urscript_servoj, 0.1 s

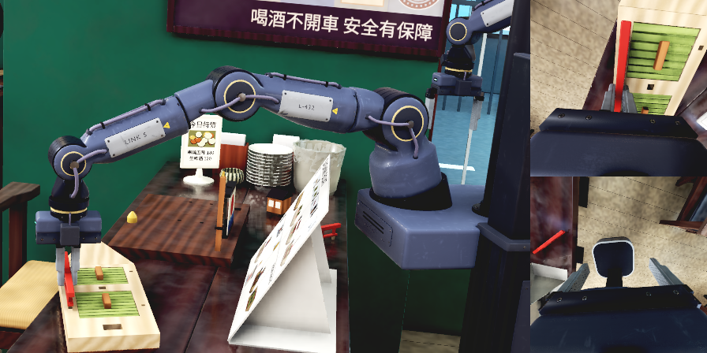R joints -26 20 2 113 -22 59 41, 367 -84 1059, 0 0 -100, 0 -100 0, 110. L joints 95 63 -2 29 4 68 -95, -2 823 829, 0 0 -100, 3 -100 0, 11. Torso joints 579. Base. Camera -1474 885 1433, 93 -26 -26, -25 -97 8
servoj([-0.4556, 0.3568, 0.0317, 1.9659, -0.3754, 1.0216, 0.7164]) # right
rq_move(0) # right
servoj([1.6663, 1.0980, -0.0312, 0.5147, 0.0738, 1.1842, -1.6633]) # left
rq_move(229) # left
set_torso([0.579])
set_base([0.000, 0.000, 0.0000])

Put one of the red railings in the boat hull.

servoj([1.6662, 1.1109, -0.0313, 0.5045, 0.0734, 1.1814, -1.6632]) # left
rq_move(255) # left
set_base([0.000, 0.000, -0.0003])
